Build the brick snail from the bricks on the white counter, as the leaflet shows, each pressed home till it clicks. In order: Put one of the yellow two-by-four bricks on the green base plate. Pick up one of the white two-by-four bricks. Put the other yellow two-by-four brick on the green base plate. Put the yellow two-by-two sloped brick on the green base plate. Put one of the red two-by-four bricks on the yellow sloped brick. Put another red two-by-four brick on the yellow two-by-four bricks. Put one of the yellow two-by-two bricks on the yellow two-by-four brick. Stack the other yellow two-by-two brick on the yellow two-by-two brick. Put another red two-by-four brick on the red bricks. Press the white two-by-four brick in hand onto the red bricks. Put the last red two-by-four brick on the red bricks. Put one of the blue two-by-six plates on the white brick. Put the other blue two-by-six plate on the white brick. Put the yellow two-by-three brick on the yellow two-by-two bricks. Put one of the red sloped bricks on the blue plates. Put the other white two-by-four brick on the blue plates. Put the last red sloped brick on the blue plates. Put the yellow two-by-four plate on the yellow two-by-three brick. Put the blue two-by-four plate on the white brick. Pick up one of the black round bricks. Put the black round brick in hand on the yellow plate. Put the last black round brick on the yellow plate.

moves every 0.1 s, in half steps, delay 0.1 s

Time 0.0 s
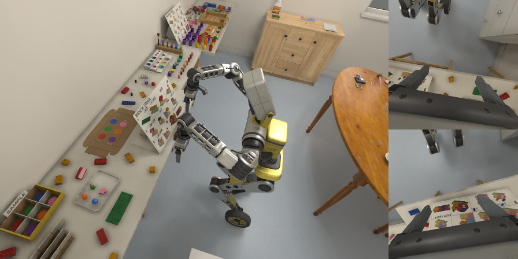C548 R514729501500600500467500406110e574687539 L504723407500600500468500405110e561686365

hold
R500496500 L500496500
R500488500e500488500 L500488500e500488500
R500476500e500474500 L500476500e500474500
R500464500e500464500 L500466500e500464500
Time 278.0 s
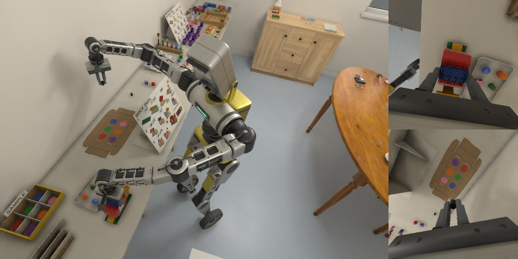C548 R392696495500600500414500449014e449666532 L429758356500600500404500529063e499689361

hold
L501500499500500500512
hold
hold
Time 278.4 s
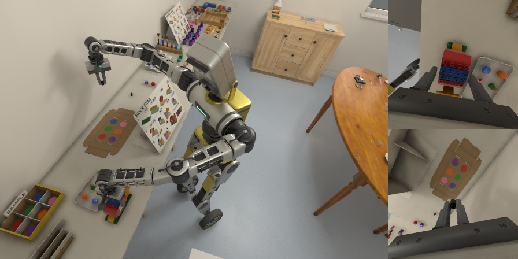C548 R392695495500600500414500449014e449666532 L429758356499600500404499529075e500689360

hold
R500500497 L500498500
R506498486 L500484500e497484497
R514494468 L503468497e502476484
R525492441 L517456489e519472452
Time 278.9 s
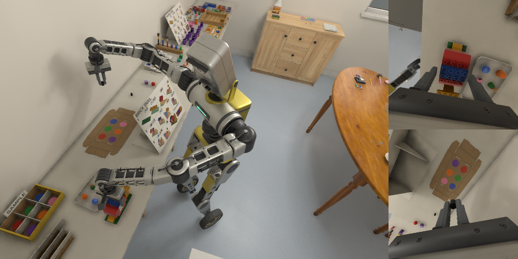C548 R392695493500600500414500449014e449665532 L429755356499600500404499529075e500688360

R534492416 L536452480e533470427
R541492398 L565458461
R546494391 L589468452
R546498388499502499500 L602480445501500499500
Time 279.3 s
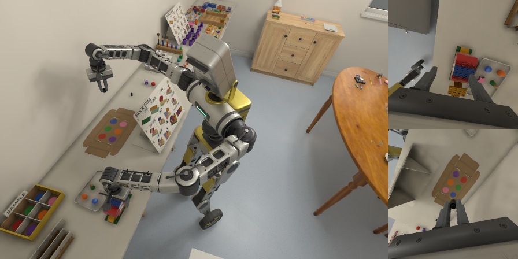C548 R400693474500600500414500449014e445664527 L439746350499600500404499529075e508681345

R546498388 L604490444
R546500388 L602496442e597486434
R546504388e477482434 L602500442
R545506390 L596506448
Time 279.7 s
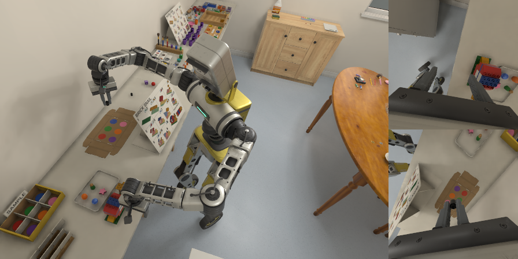C548 R410693450500600500414500450014e439662514 L461744338499600500404499529075e529678327

R545508390500502500500 L585508453
R545514390 L562512467
R545516390 L536514480
R543522391 L516510491
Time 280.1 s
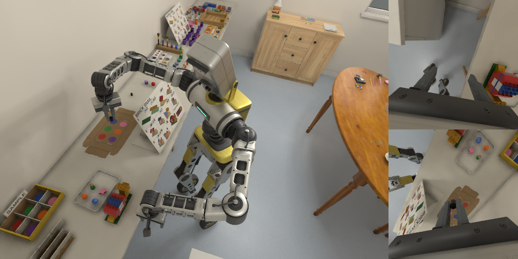C548 R420696426500600501413501451014e435658496 L477746329499600500404499529075e547678320

R542528392
R543536394
R543544397497502500500 L500500500
R538556404
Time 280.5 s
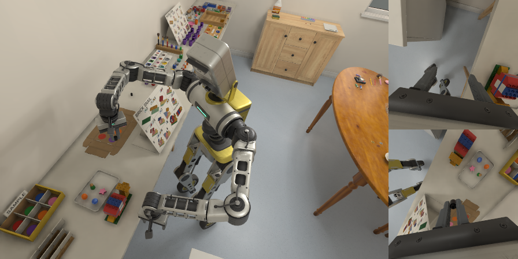C548 R430702402500600501413501451014e434659475 L478746328500600500404500529075e549678319

R537568411e520520419
R532582420e521530426
R526592432499502501500
R520604448
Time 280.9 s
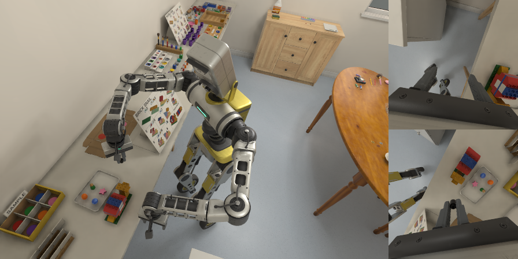C548 R437718383500600500412501452014e438664457 L479746328500600500404500529075e549678319

R514612462
R508612473
R505604485500500500500
R502582493
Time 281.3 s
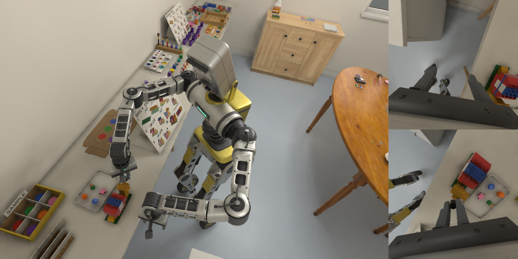C548 R441742376500600500412500452014e442676448 L478746328500600500404500529075e549678319

R500558497
R500536500
R500518500
R499506501
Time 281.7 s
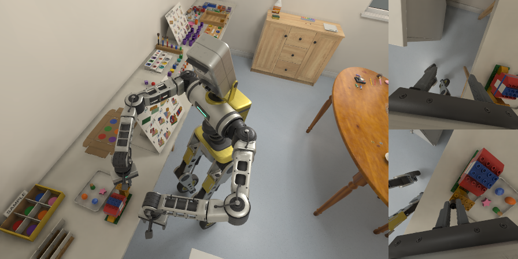C548 R441753375500600500412500452014e445684446 L478746328500600500404500529075e549678319

hold
hold
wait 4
R501504499500502500500
R504506499
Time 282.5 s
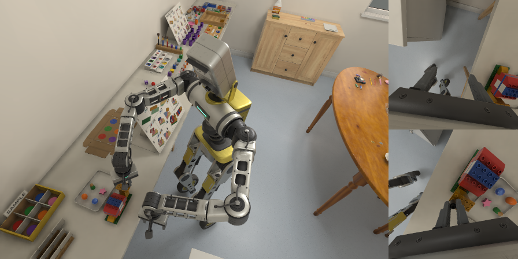C548 R441753375500600500412500452014e444684446 L478746328500600500404500529075e549678319

R503508500
R500508500
R500506500
hold
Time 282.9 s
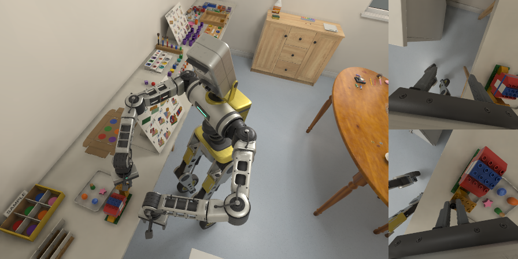C548 R441755375500600500412500453014e445685446 L478746328500600500404500529075e549678319

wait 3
R500500500
R500498500
R500496500
R497498500
R497502500
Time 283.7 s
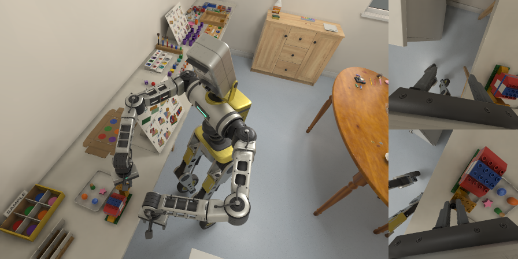C548 R441755375500600500412500453014e445685446 L478746328500600500404500529075e549678319

R500506500
hold
R500502500
hold
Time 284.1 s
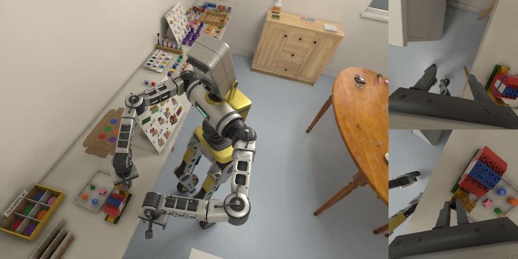C548 R441755375500600500412500453014e445685446 L478746328500600500404500529075e549678319

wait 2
R500506500
R499512501
R500514503
hold
R499506501
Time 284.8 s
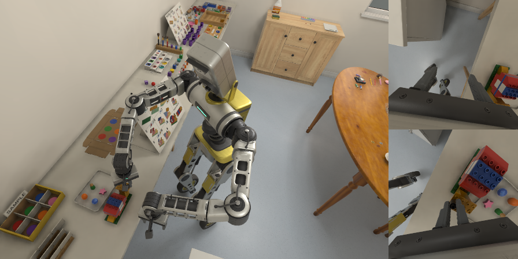C548 R441756375500600500412500453014e445686446 L479746328500600500404500529075e549678319

R500502500
hold
hold
R500500500500500500512
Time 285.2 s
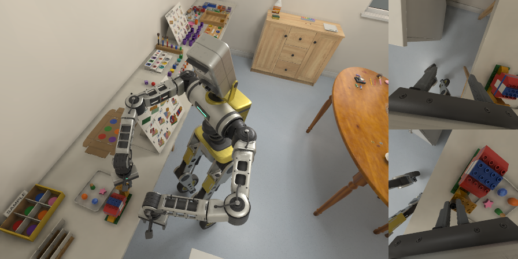C548 R441756375500600500412500453014e445686445 L478746328500600500404500529075e549678319

hold
hold
hold
R500498500
R499486501
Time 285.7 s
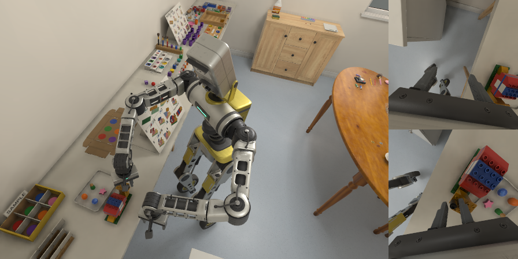C548 R441756375500600500412500453026e445686445 L478746328500600500404500529075e549678319

R494472505
R481470526
R466476551500500500505
R448480579
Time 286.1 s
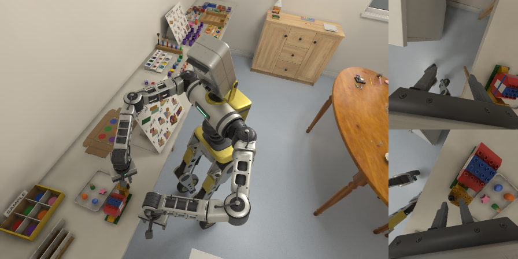C548 R438751379500600500412500453026e443683448 L479746328500600500404500529075e549678319

R437484597
R437488608
R440492611
R443494614
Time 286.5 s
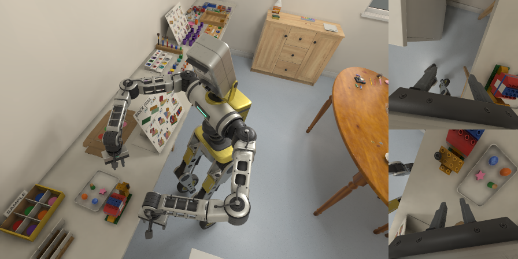C548 R425748400500600500412500453031e434680468 L478746328500600500404500529075e549678319

R445496617501502499500
R449496619
R454498617
R458498619e514488594
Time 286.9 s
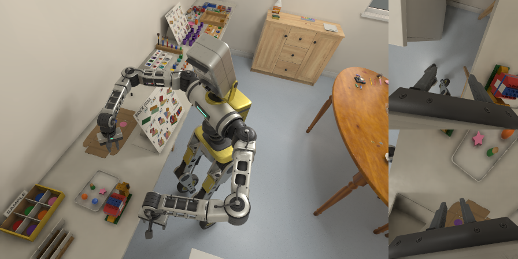C548 R413747426500600500411500454031e432678492 L478746328500600500404500529075e549678319

R459500620
R464500622
R468500623500502500500
R471500624
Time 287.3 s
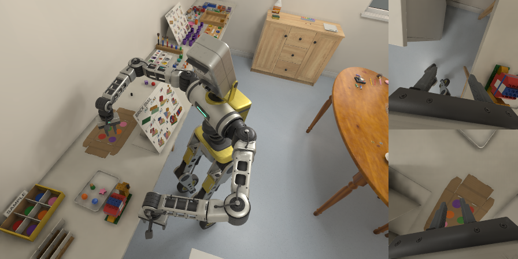C548 R405746452500600500411500454031e437677513 L478746328500600500404500529075e549678319

R475502625
R479502627
R482504627
R485504627501502501500
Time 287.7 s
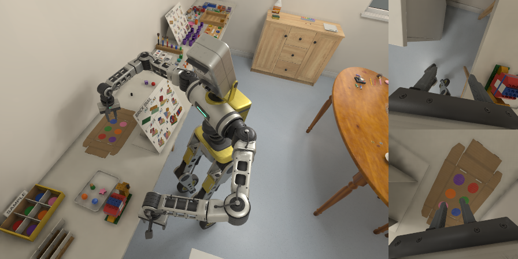C548 R400747480500600499411500454031e447677530 L478746328500600500404500529075e549678319

R489506626
R495506626
R499508627
R502510627
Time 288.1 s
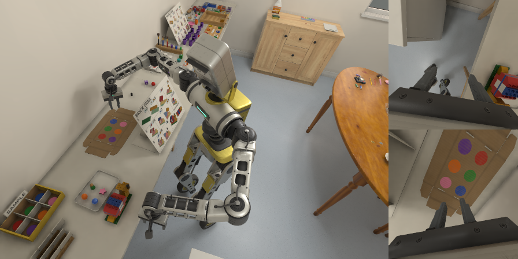C548 R398748507500600500411500455031e458676542 L478746328500600500404500529075e549678319

R503512626
R509514626501502499500
R512516626
R516520625
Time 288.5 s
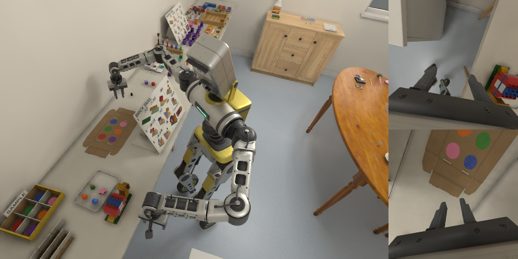C548 R399751535500600500410500456031e466675548 L478746328500600500404500529075e549678319

R520526624
R524534620
R526544613
R524556593
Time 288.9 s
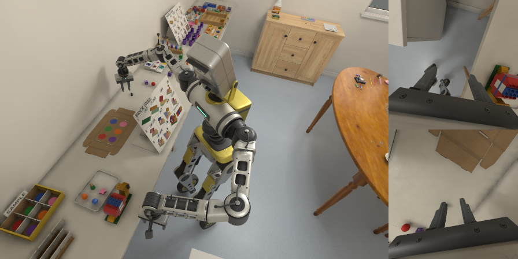C548 R404757562501600499410500456031e470675551 L478746328500600500404500529075e549678319

R518560568
R510550540501500501500
R505538517
R501524504
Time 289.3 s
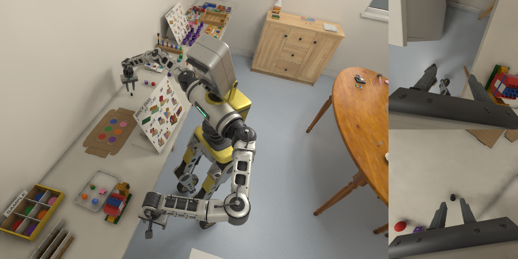C548 R408769575500600500410500456031e464678547 L478746328500600500404500529075e549678319

R500514500
R500506500
hold
hold
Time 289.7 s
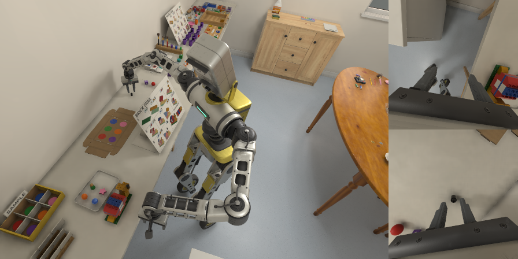C548 R408771575500600500410500456031e462679546 L478746328500600500404500529075e549678319

R499514499
R497526497
R499528499
R500524500
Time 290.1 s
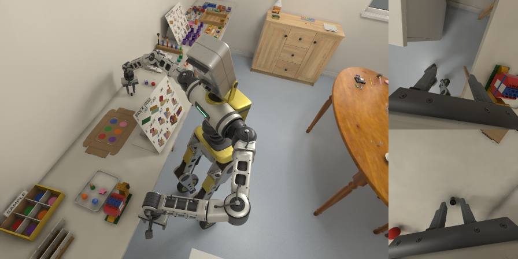C548 R407775574500600500410500456031e461681544 L478746328500600500404500529075e549678319

R500518500
R500510500
hold
R500502500
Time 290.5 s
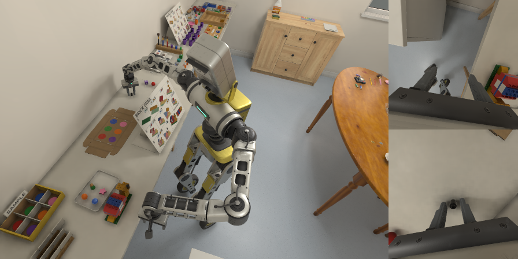C548 R407778575500600500410500456031e459684542 L478746328500600500404500529075e549678319

R500500500500500500469
hold
hold
hold
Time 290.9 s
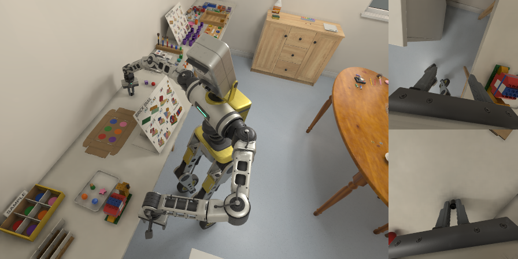C548 R407778575500600500410500456014e459684542 L478746328500600500404500529075e549678319

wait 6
R500482497
R497462491
R491440470
R482428446499500499500
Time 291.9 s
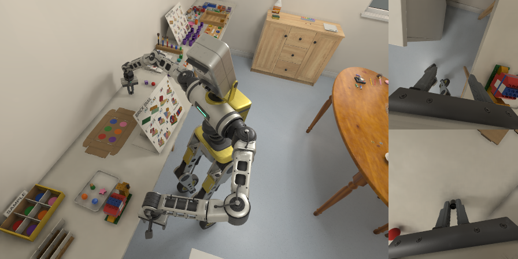C548 R407773573500600500410500456014e461681544 L478746328500600500404500529075e549678319

R471430420
R469442400
R468454387
R471466382
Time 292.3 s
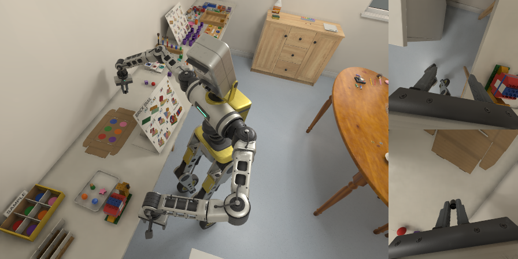C548 R401759554500600500410500456014e467676549 L478746328500600500404500529075e549678319

R474474376500498500500
R479480375
R483484374
R486486374
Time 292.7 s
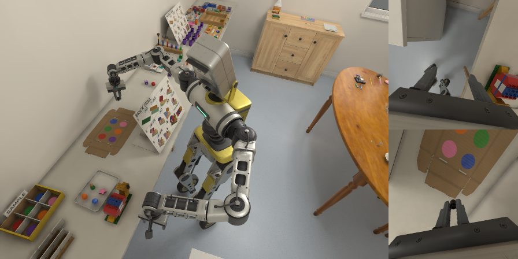C548 R396753528500600500410500455014e463676546 L478746328500600500404500529075e549678319

R490488372
R496490373e455500460
R498492373e453498453
R501492373e455502449
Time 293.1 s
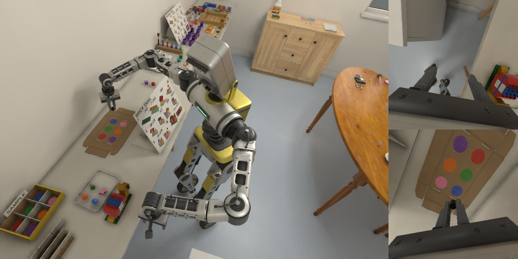C548 R394750500500600500410500455014e454677539 L478746328500600500404500529075e549678319

R507496373500498500500e455506443
R510496373e455500438
R514496375
R517496375
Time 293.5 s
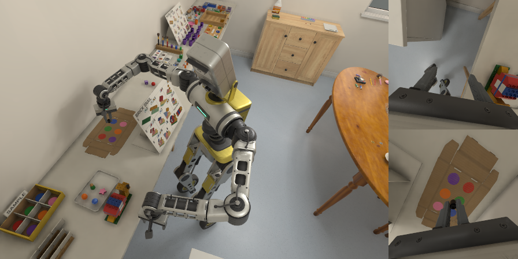C548 R395749472500600501411500455014e444678526 L478746328500600500404500529075e549678319

R522498375
R527500376499498499500
R529500376
R532500377
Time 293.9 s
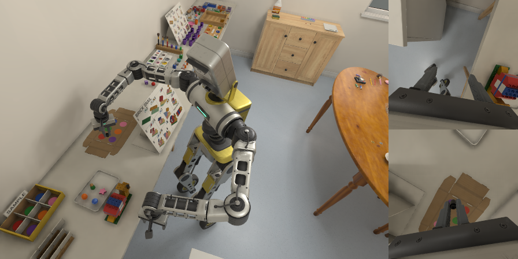C548 R400749445500600500411501454014e436679509 L478746328500600500404500529075e549678319

R536500378
R541500380
R545502381
R549502383
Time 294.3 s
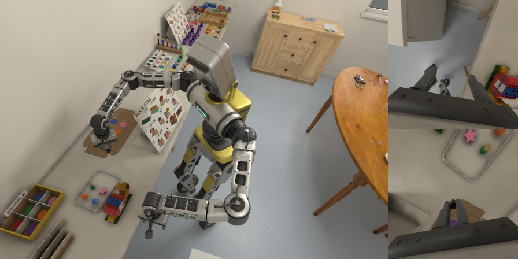C548 R409749418500600500411501454014e432681488 L478746328500600500404500529075e549678319

R553502384499498501500e513500397
R555502386
R557504391
R556508401
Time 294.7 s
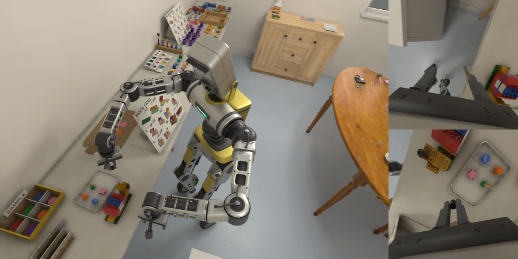C548 R420749393500600500412500453014e435681465 L478746328500600500404500529075e549678319

R545510425
R533512450
R516514476
R504514493
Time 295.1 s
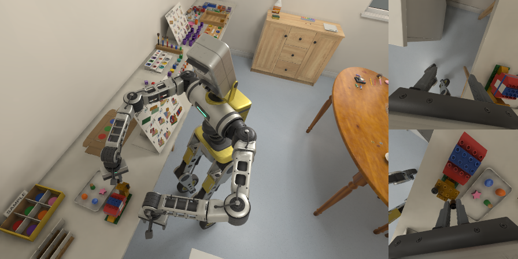C548 R430752379500600500412500453014e442684449 L478746328500600500404500529075e549678319

hold
hold
R500500500
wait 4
R500504500
